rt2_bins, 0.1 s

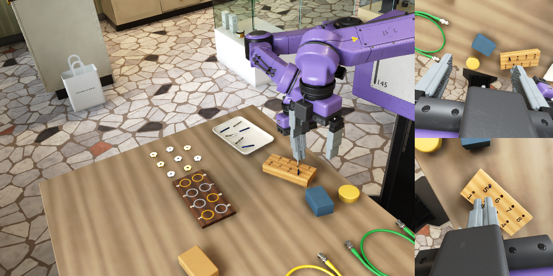R 477 -57 76, 9 24 -97, 94 -34 0, 4. L 568 68 236, 0 0 -100, 0 -100 0, 94. Camera 1116 541 778, -41 -70 -59, -81 57 -10

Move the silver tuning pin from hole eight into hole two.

0 128 128 126 128 128 128 255 128 128 128 128 128 128 0
